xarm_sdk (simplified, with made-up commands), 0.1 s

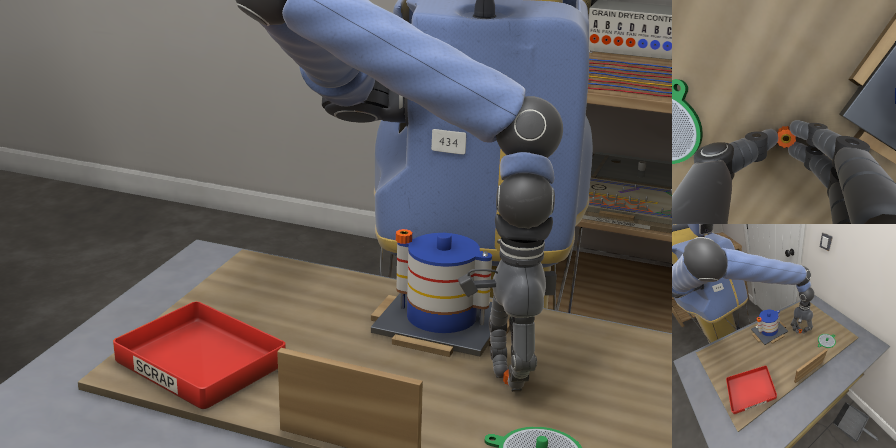R 718 98 36, 1 0 -100, -97 -24 -1, 13, tips 0 -19 176, 15 17 178, -15 17 178. Base. Camera 2094 103 874, -90 -17 -41, -18 98 -1
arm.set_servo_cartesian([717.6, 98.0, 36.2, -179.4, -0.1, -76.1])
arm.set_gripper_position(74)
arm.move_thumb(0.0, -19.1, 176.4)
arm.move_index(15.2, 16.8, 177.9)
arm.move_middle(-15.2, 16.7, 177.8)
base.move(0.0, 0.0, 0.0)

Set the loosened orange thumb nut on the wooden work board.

arm.set_servo_cartesian([717.6, 98.4, 35.0, -179.5, -0.1, -76.1])
arm.set_gripper_position(0)
arm.move_thumb(0.0, -12.1, 174.4)
arm.move_index(15.2, 11.8, 176.9)
arm.move_middle(-15.2, 10.7, 175.8)
base.move(0.3, 0.1, 0.0)
